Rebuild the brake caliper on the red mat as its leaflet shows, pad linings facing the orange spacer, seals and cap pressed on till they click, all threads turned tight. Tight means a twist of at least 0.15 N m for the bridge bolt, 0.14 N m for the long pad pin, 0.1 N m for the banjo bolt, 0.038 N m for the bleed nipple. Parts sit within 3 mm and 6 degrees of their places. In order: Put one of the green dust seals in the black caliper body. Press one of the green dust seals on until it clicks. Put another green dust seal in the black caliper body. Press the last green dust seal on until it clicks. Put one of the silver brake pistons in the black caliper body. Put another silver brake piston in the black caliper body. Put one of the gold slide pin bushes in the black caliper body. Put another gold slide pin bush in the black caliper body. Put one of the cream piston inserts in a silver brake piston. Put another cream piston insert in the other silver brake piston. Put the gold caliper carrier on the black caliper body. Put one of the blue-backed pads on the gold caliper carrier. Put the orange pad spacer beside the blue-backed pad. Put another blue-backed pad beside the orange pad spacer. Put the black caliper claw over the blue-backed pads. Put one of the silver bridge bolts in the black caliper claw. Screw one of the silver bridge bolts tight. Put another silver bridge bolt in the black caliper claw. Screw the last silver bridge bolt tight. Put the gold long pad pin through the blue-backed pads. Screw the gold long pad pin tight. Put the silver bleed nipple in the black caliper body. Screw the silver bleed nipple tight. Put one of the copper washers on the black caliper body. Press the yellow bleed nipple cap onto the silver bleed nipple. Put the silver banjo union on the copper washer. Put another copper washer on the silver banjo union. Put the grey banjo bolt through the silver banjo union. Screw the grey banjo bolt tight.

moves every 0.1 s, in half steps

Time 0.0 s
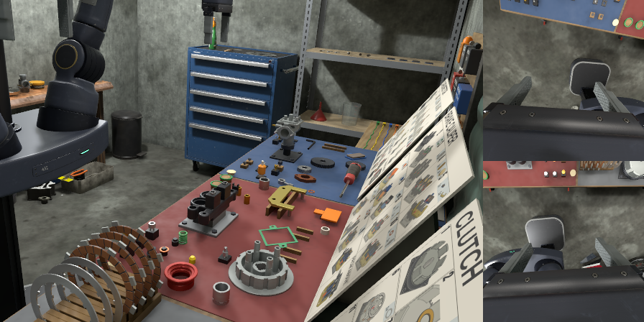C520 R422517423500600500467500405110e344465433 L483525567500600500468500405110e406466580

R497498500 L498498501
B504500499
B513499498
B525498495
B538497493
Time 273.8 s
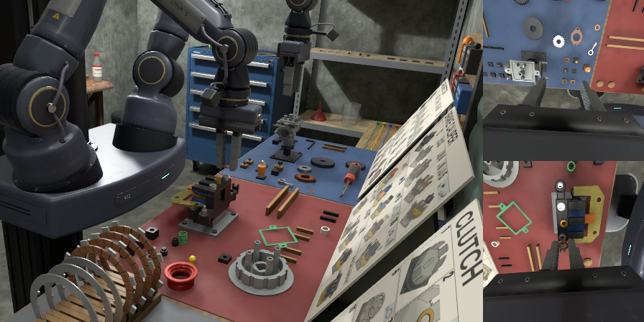C520 R499577450500600499407500536016e438477475 L535549523500600500460500408060e466466551

R516564526
R504560509e534528513
R497534500
hold
hold
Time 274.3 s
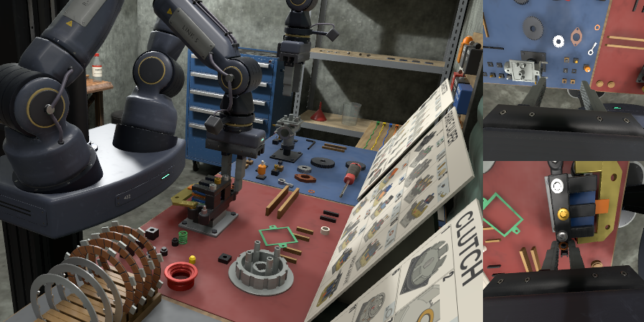C520 R501589453500600500408500540016e444483479 L535549523500600500460500408060e466466551

hold
R500506500
R498510501
R497506500
hold
hold
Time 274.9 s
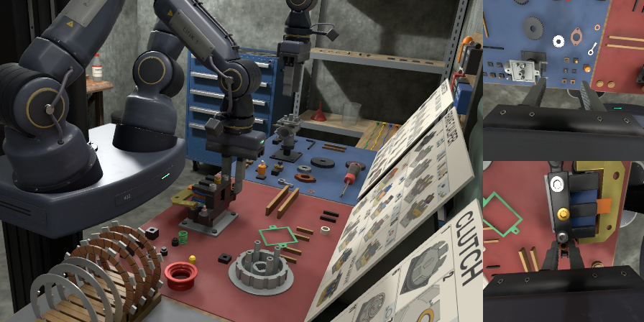C520 R502590454500600500408500540016e445483479 L535549523500600500460500408060e466466551

R497502500500500500505
hold
hold
hold
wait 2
R497492500
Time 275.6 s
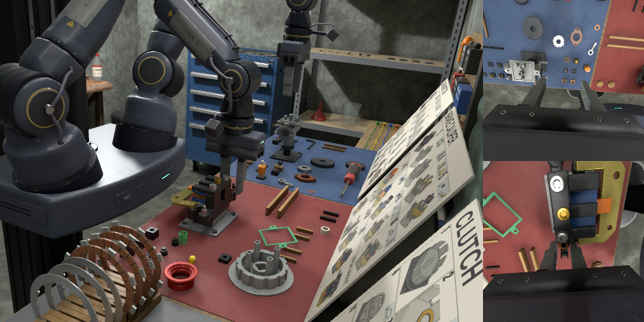C520 R502590454500600500408500540021e445483479 L535549523500600500460500408060e466466551

R496482498
R497474500
R499474498
R499480498
hold
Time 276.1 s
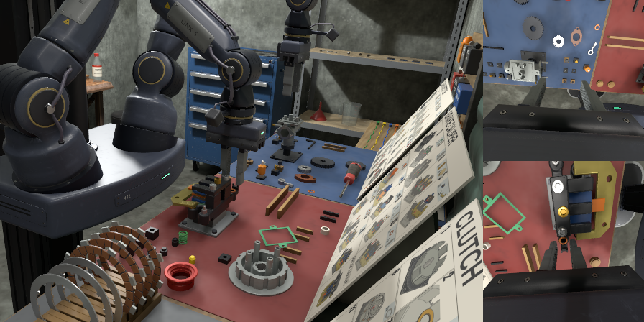C520 R501585454500600500408500540021e442481478 L535549523500600500460500408060e466466551

hold
hold
R497474495500496500500
R494452487500484500497
R485456464500450500500
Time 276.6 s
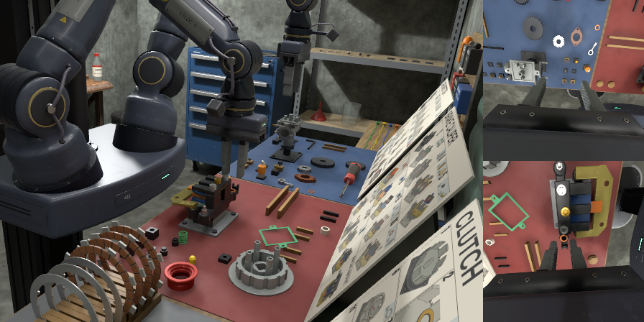C520 R501579452500600500406500535021e439478476 L535549523500600500460500408060e466466551

R478470437500418500500
R476480424500400500500e497456415
R475488425500396500500e497464415
R475492425498396501500
R475494425498396501500
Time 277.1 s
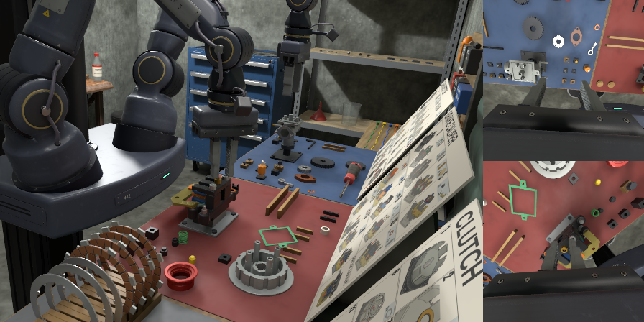C520 R496575436500600501409501458018e437467454 L535549523500600500460500408060e466465551

R473506423500396500500
R475520425500396500500
R475530425500396500500
R476538424499396498500
R477554428499402498500
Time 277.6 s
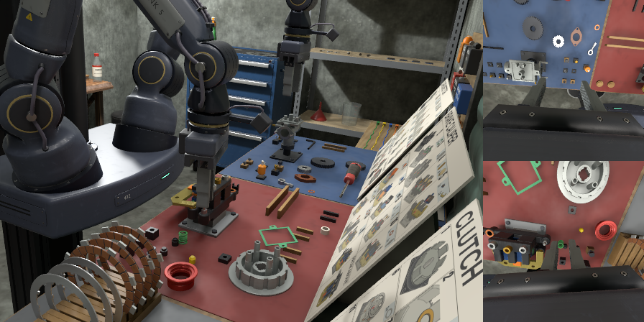C520 R489581413500600501493501400018e438465429 L535549523500600500460500408060e466465551

R479566439500414500500e538522442
R485566461500444500500
R491552484499476498500
R495528496
R497508500
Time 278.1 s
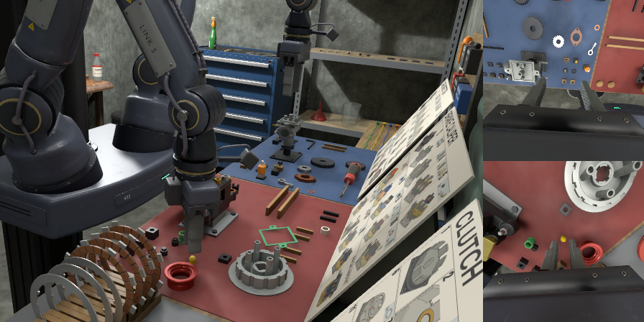C520 R486595404500600500536500407018e447470419 L535549523500600500460500408060e466466551

R498500501500500500500
hold
R497500500
R499512498
R498524501
R498526501
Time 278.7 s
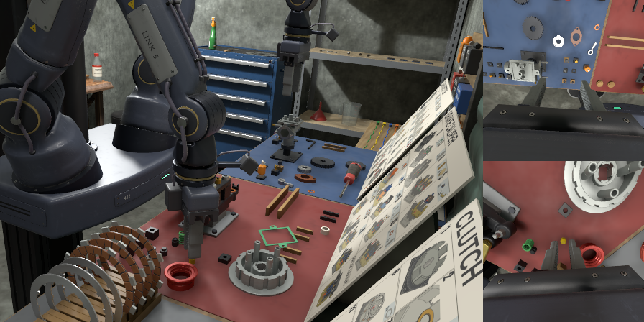C520 R487598404500600500536500407018e449472419 L535549523500600500460500408060e466466551

R498524501
R498514501
hold
R497500500
R499500498500500500482
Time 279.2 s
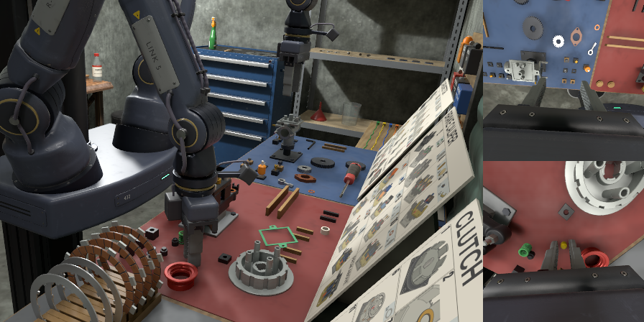C520 R486602404500600500536500407018e452474418 L535549523500600500460500408060e466466551

hold
R498498501
hold
hold
hold
R499478498
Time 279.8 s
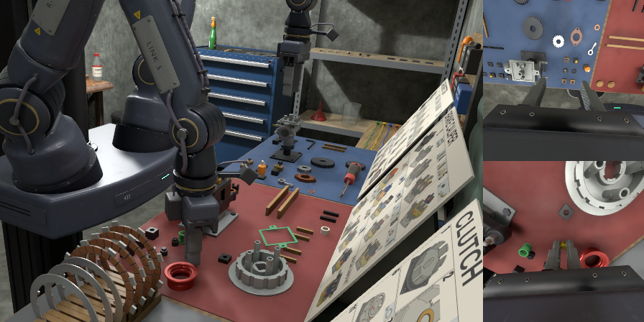C520 R487601405500600500536500407010e452474418 L535549523500600500460500408060e466466551

R498452501500498500500
R500426510500488500500
R502416523500476500500
R504420548500450500500
R506440571498424501500
